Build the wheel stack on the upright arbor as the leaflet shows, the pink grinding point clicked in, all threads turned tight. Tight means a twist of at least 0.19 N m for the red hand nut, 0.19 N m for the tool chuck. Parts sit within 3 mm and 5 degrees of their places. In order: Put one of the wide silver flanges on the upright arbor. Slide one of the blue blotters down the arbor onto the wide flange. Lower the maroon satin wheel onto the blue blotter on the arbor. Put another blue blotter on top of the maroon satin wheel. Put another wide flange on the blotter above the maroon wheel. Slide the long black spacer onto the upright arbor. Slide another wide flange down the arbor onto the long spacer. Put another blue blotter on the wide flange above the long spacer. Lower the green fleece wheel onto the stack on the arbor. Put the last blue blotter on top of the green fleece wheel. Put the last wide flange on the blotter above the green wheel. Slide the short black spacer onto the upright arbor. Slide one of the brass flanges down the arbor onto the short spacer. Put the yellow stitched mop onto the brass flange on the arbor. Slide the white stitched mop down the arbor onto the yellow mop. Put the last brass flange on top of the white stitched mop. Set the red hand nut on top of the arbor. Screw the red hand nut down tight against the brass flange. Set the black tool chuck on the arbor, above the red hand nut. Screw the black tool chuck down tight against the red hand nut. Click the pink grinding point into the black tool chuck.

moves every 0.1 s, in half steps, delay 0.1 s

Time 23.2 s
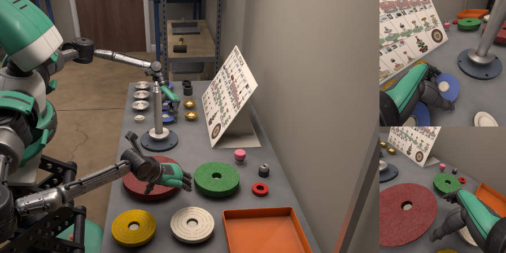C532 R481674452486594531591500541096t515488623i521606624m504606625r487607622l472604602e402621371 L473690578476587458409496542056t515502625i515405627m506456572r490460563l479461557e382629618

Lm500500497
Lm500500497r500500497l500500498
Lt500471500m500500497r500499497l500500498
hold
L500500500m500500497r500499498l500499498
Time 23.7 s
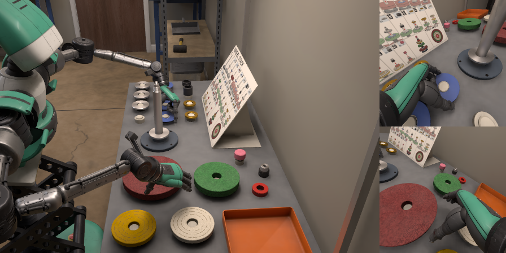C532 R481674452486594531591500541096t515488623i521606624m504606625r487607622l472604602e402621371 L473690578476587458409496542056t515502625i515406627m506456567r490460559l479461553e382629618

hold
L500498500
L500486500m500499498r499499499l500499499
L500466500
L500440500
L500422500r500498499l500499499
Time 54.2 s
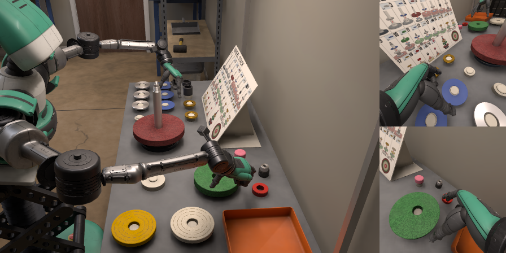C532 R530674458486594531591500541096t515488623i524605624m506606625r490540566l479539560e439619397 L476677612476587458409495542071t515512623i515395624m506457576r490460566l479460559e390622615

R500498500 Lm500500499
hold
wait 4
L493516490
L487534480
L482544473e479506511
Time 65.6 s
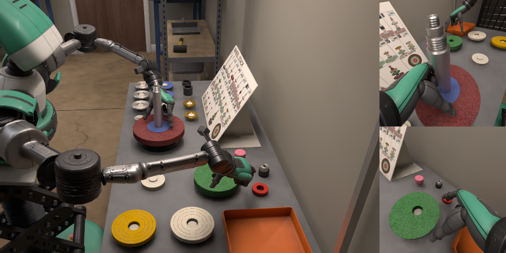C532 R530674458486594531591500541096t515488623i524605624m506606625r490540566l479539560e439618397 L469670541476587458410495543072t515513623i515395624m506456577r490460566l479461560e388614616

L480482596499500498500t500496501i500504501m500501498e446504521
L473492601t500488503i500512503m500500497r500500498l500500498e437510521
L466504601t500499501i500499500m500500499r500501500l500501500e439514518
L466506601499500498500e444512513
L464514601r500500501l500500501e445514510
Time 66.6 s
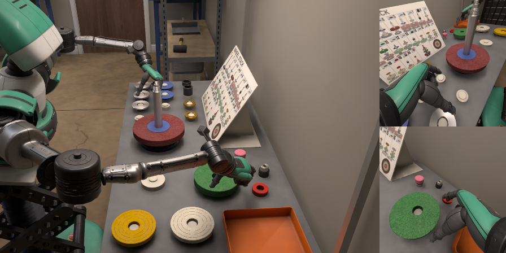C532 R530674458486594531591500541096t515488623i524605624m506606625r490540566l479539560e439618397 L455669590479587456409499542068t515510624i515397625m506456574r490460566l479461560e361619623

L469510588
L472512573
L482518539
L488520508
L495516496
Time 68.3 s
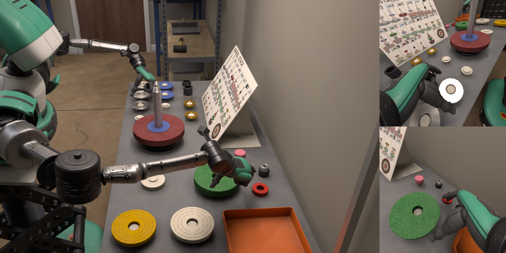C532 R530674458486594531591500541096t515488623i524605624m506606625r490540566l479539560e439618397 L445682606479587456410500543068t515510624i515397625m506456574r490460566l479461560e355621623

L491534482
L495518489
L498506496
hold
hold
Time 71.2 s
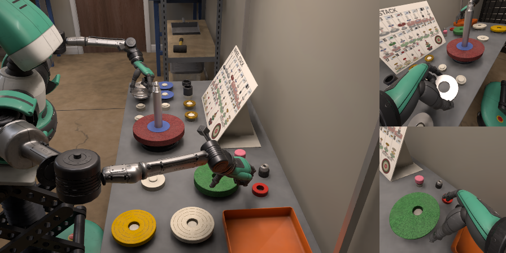C532 R530673458486594531591500541096t515488623i524605624m506606625r490540566l479539560e439618397 L445668598479587456410500543050t515498625i515410626m506455562r490457556l478459551e352620623

L531424421
L532426418e537480501
L532428418e543474500
L532428418
L532430418
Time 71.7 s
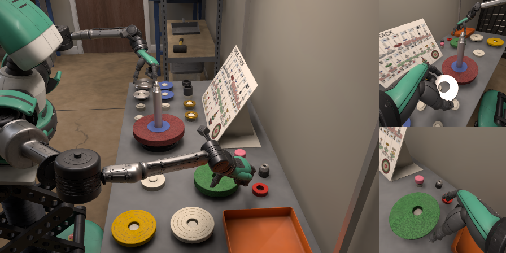C532 R530673458486594531591500541096t515488623i524605624m506606625r490540566l479539560e439618397 L454646576479588456410500543050t515498625i515410626m506455562r490457556l478459551e362614623

L532426418
L532426418
L532428418e559462483
L532430418e561456475
L532434418e560456472
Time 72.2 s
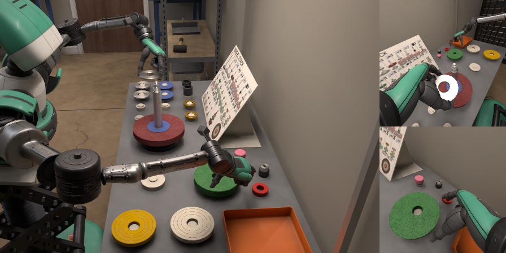C532 R530673458486594531591500541096t515488623i524605624m506606625r490540566l479539560e439618397 L463627555479588456410500543050t515498625i515410626m506455562r490457556l478459551e378605618

L530462422e553468473
L527488434
L516516460
L504530487
L498532501
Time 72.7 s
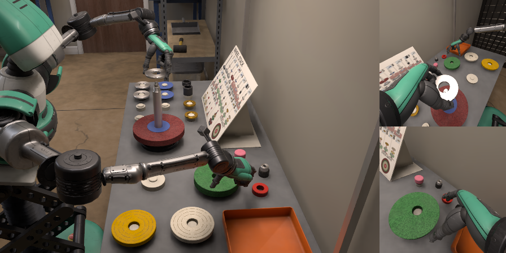C532 R530674458486594531591500541096t515488623i524605624m506606625r490540566l479539560e439618397 L469623539479588456410499543050t515498625i515410626m506455562r490457556l478459551e387602614

L497526504
L498514501
hold
hold
hold
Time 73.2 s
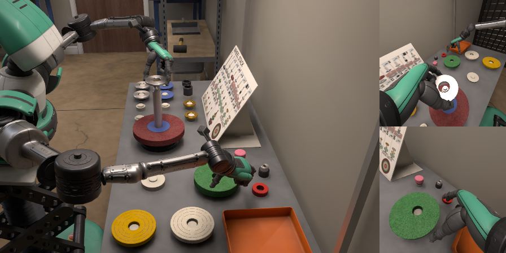C532 R530674458486594531591500541096t515488623i524605624m506606625r490540566l479539560e439618397 L469628539479587456410500543050t515498625i515410626m506455562r490457556l478459551e387603615

hold
L499512498
L498526496
L499534498
L500530500
L499524498
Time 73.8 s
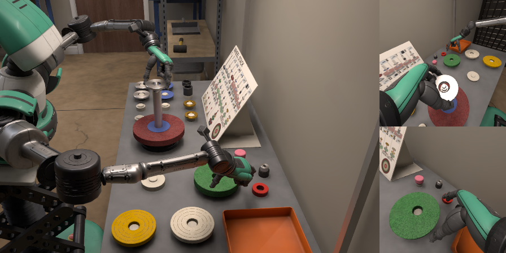C532 R530674458486594531591500541096t515488623i524605624m506606625r490540566l479539560e439618397 L469633539479587456410500543050t515498625i515410626m506455562r490457556l478459551e386605615

L497514499
L496508502
L496506505
L500504504
L504504503
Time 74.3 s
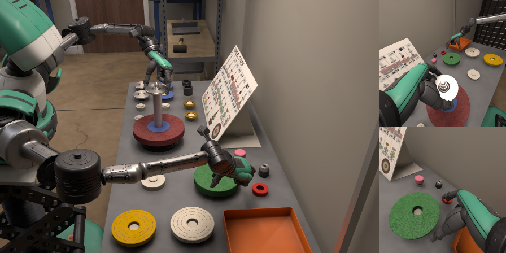C532 R530673458486594531591500541096t515488623i524605624m506606625r490540566l479539560e439618397 L469636539479587456410500543050t515498625i515410626m506455562r490457556l478459551e386607616

L505502497e505494497
L504502494e506490495
L499500494
L495500494t500476500i502521499
L494502501
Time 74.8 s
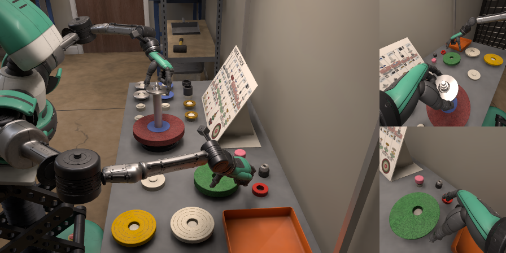C532 R530673458486594531591500541096t515488623i524605624m506606625r490540566l479539560e439618397 L469637538479587456410500543051t515499625i515411626m506455562r490457556l478459551e386605615

L496498505
L497500504
L500502500
L502504499t503479500i500524499
L502510499
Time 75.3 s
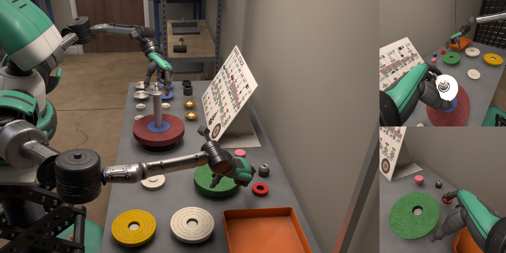C532 R530674458486594531591500541096t515488623i524605624m506606625r490540566l479539560e439618397 L469637539479587456410500543050t513498625i516410626m506455562r490457556l478459551e386606616

L500524500
L500542500
L500562500
L500576500
L500584500e500524504
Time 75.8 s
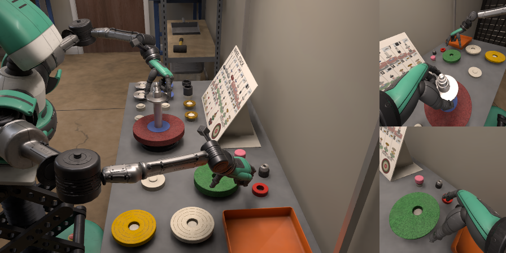C532 R530673458486594531591500541096t515488623i524605624m506606625r490540566l479539560e439618397 L469646539479587456410500543050t515498625i515410626m506455562r490457556l478459551e386609616

L500584500e503518501
L499578498
L499564498
L498554501t501476500i502521499
L500536500t500482500i501516500
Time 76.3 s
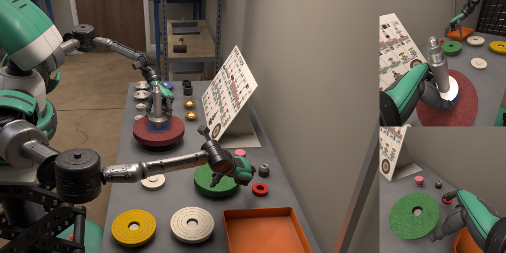C532 R530673458486594531591500541096t515488623i524605624m506606625r490540566l479539560e439618397 L469667538479587456410500543051t515499625i515411626m506455562r490457556l478459551e387615616

L500520500t500494500i500506500
L500508500t500501500i499500500
L498500501t501501500i500499500
L498496501t500502500i500498500
Lt500502500i500498500
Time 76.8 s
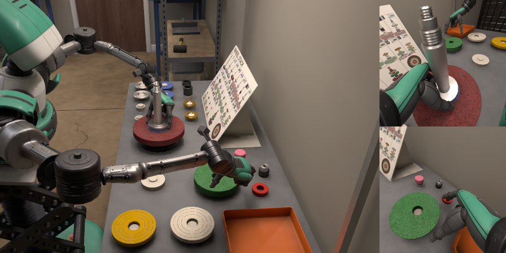C532 R530673458486594531591500541096t515488623i524605624m506606625r490540566l479539560e439618397 L469672538479587456410500543054t515501625i514408626m506455562r490457556l478459551e387617616

Lt500505500i500493500m500500502r500501501l500501501
Lt500507499i500491499m500501506r500500503l500501504
Li501492499m500502507r500501504l500501503
Lm500501507r500503505l501502504
Lt500502500m500500506r500502506l501502503
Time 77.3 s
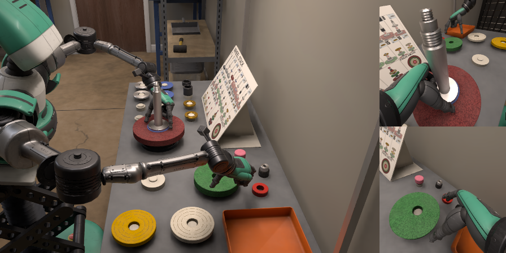C532 R530674458486594531591500541096t515488623i524605624m506606625r490540566l479539560e439618397 L469672539479587456410500543066t515508624i515398625m506457569r490458559l478460555e387617616

Ll501501503
L501498502r500499503
L504484512m500500501r500500502l500500502
L510470529500498500500
L518462556500494500500l500500501
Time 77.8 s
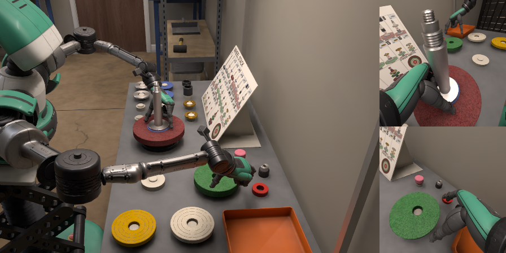C532 R530674458486594531591500541096t515488623i524605624m506606625r490540566l479539560e439618397 L469671539479587456410500543068t515510624i515397625m506457574r490459565l479461558e387617617

L521466579500486500500
L521476597500476500500e464496514
L521488606500470500500e460494514
L523498610500468500500e465498511
L524500612500468500500
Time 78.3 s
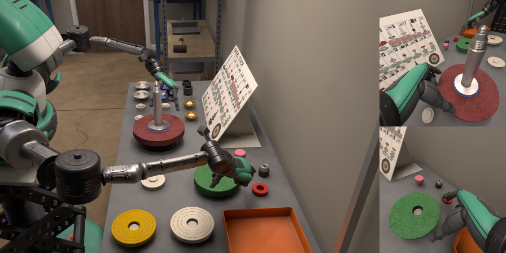C532 R530673458486594531591500541096t515488623i524605624m506606625r490540566l479539560e439618397 L475664563488587453403500525068t515510624i515397625m506457574r490460566l478461559e377616620

L523504610500470500500
L524502612500470500500
L523504610500470500500
L521504611502470499500
L523504610502470499500e500496500
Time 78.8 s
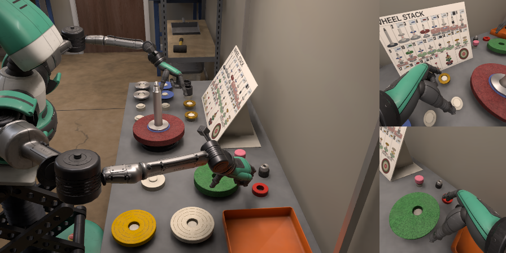C532 R530673458486594531591500541096t515488623i524605624m506606625r490540566l479539560e439618397 L482665589500587451400500500068t515510624i515397625m506457574r490460566l478461559e373617621

L523502610500470500500
L523502610500470500500
L522504608503470501500
L522504608503468501500
L523502605502466499500
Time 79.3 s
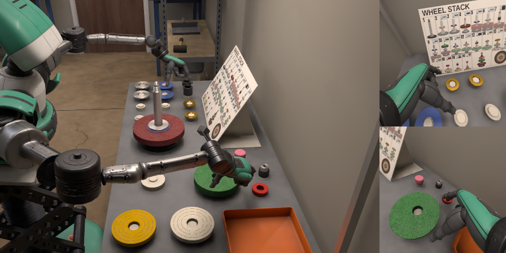C532 R530674458486594531591500541096t515488623i524605624m506606625r490540566l479539560e439618397 L488666618512587453404500474068t515510624i515397625m506457574r490460566l478461559e375617621

L521504597500468500500e531498491
L520508582500476500500e534500487
L518514552502486499500
L513522520
L508514503
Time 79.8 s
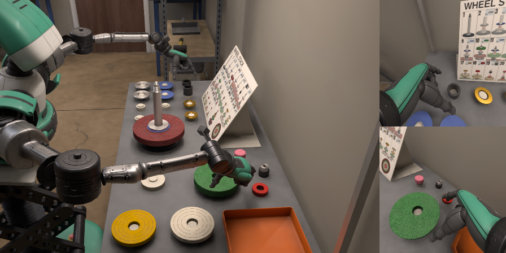C532 R530674458486594531591500541096t515488623i524605624m506606625r490540566l479539560e439618397 L493668641523587457412499452068t515510624i515397625m506457574r490460566l478461559e383618618

hold
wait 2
L500500500
hold
Lm500500501
Li503499500m499499512
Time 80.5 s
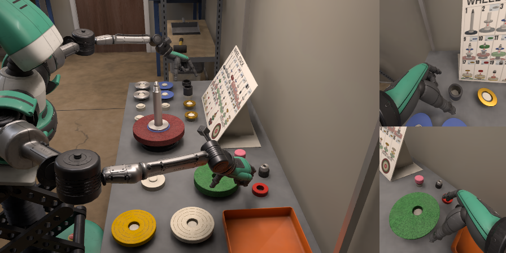C532 R530674458486594531591500541096t515488623i524605624m506606625r490540566l479539560e439618397 L495670642523588458412500452068t515510624i515397625m506457574r490460566l478461559e385619618

Lt500501500i506498500m498489532
Lt500502499i507497499m499461546
Li506498500m501441537
Lt500501500m502456518
Lm502475502
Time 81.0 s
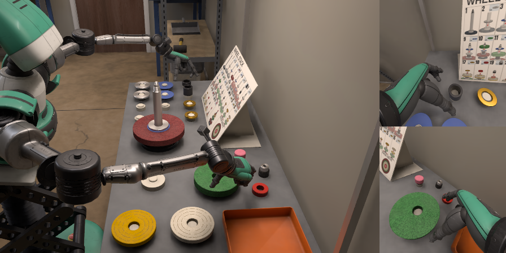C532 R530674458486594531591500541096t515488623i524605624m506606625r490540566l479539560e439618397 L495670642523588458412500452093t515512623i523396625m505411626r490460566l478461559e385619618

Lm500489499
hold
hold
L501510493t500495501i500508501m500508500
L503522483t500490501i500514501m500512500
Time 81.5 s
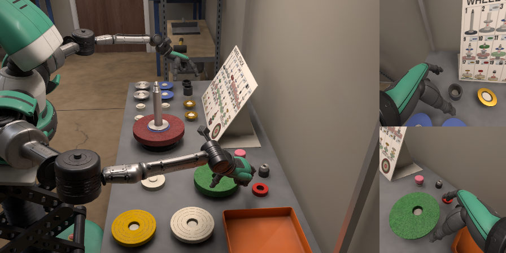C532 R530673458486594531591500541096t515488623i524605624m506606625r490540566l479539560e439618397 L495671641523588458412500452096t515511623i524397625m506396625r490460566l478461559e385619618

L502530479t500485501i500514500m500512500
L502532479t500496501i499500500m500501500
L503532480t500487501i499504501m500506500r500500499l501499499
L506530481t500497500i500502500r500500501l500499500
L507530483t500500499i500503500m500505500r500500501
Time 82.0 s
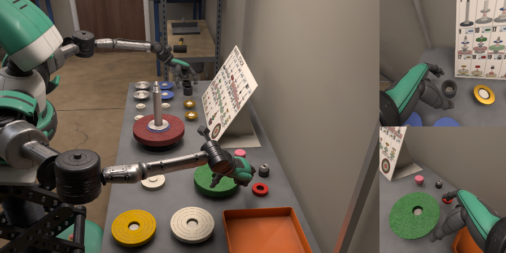C532 R530673458486594531591500541096t515488623i524605624m506606625r490540566l479539560e439618397 L496678636523588458412500452072t515495625i523408626m506407625r490460565l479461559e384621618

L508528485t500504499i501497499m500501500r500500501l500500501
L504516491t500491500i500504500m500506500r500500498l501500499
L501506497t500499500i500501500m500501500r500500499l501500500
Lt500493500i500504500m500503500
Lt500501500m500503500r500500501
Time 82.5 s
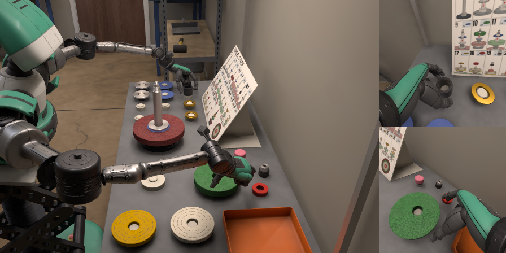C532 R530673458486594531591500541096t515488623i524605624m506606625r490540566l479539560e439618397 L497683634523588458412500452065t515493625i524412626m506413625r490460565l479461559e386623617

Lt500494500i500507500m500509500
Lt500490500i500512500m500512500
Li500512500m500512500
Lt500490500i500512500m500511500
Lt500498500i500505500m500505500
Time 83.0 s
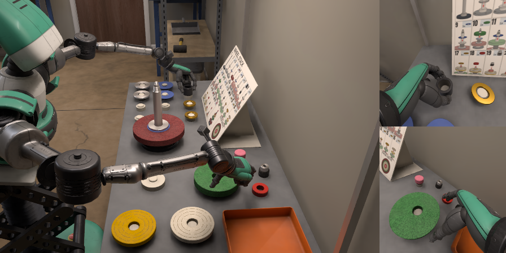C532 R530674458486594531591500541096t515488623i524605624m506606625r490540566l479539560e439618397 L497683634523588458412500452043t515483625i524425626m506426626r490460566l479461559e386623617

Lt500503500m500499500
Lt501489498i499505499m500505498r500500499l500500499
Lt502477495i499509498m500510496r500500497l500500497
Lt502469492i499513497m500515495
Lt502471492i499513496r500500497
Lt502470492i498515496m500516495r500500497l501500498
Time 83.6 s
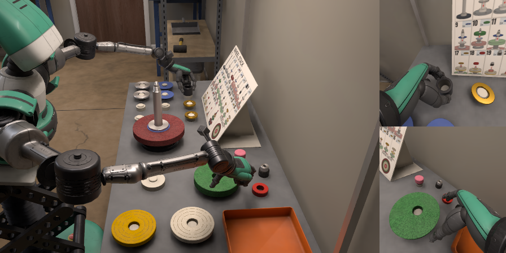C532 R530673458486594531591500541096t515488623i524605624m506606625r490540566l479539560e439618397 L497683634523588458412500452039t515481624i524428625m506428625r490460563l479461557e386623617

Ll501499498
Lr500500497l500499498
Lr500500497l500500498
hold
Lr500499497l500499498
hold
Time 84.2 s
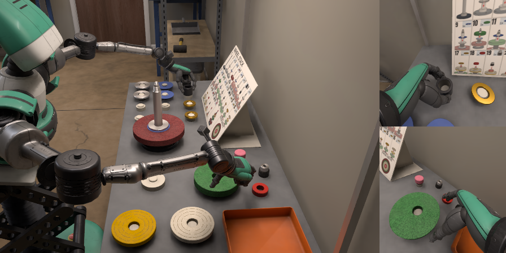C532 R530674458486594531591500541096t515488623i524605624m506606625r490540566l479539560e439618397 L497683634523588458412500452038t515482625i524428625m506428625r490460558l479460553e386623617

hold
Lr499499499l500499499
L499496498
hold
Lt503470491r500498499
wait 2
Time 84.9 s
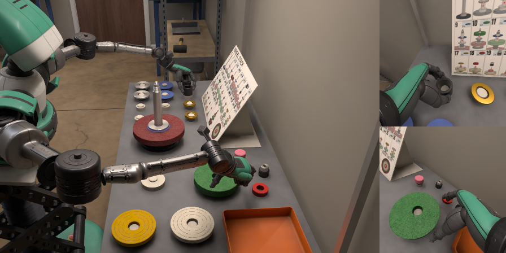C532 R530674458486594531591500541096t515488623i524605624m506606625r490540566l479539560e439618397 L497683634523588458412500452038t515482625i524428625m506428625r490458556l478458551e386623617

L498484501
L497466499
L495446487e483470506
L490436471500502500500
L486432451500510500500
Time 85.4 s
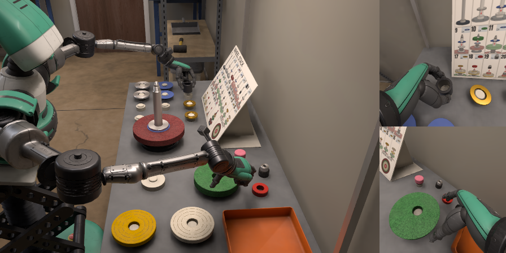C532 R530674458486594531591500541096t515488623i524605624m506606625r490540566l479539560e439618397 L496675632523587458412500452038t515481624i524428625m506428625r490457556l478458551e382618619

L481438433500522500500
L479442419500528500500
L476442413500530500500
L475442412498528501500
L474442410498528501500e486484503
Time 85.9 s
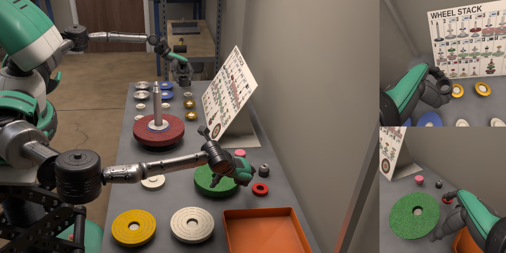C532 R530674458486594531591500541096t515488623i524605624m506606625r490540566l479539560e439618397 L491660613515588454405500470038t515481624i524428625m506428625r490457556l478458551e375615621

L474444410500528500500e489482501
L474444410500526500500e496484500
L476444409498526501500e497486499
L474446410498526501500e505486497
L476444409498528501500e507484496
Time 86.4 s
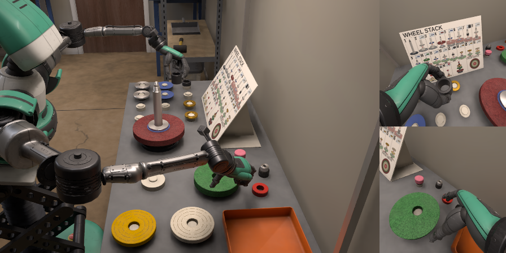C532 R530674458486594531591500541096t515488623i524605624m506606625r490540566l479539560e439619397 L484646590503588452400500493038t515481624i524428625m506428625r490457556l478458551e374611621

L476442409500528500500t504470492m499516495
L474444410500526500500
L475444412500526500500
L477444411498526501500
L476444409498526501500
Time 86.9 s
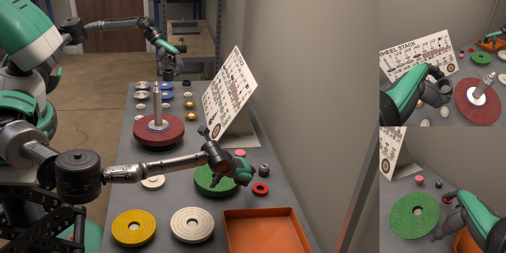C532 R530674458486594531591500541096t515488623i524605624m506606625r490540566l479539560e439618397 L478634569493588453401500514038t516482624i524428625m506428625r490457556l478458551e377607619

L476444409500528500500e529470483
L475448412500530500500
L476454418500526500500
L480464430498520501500
L487486453
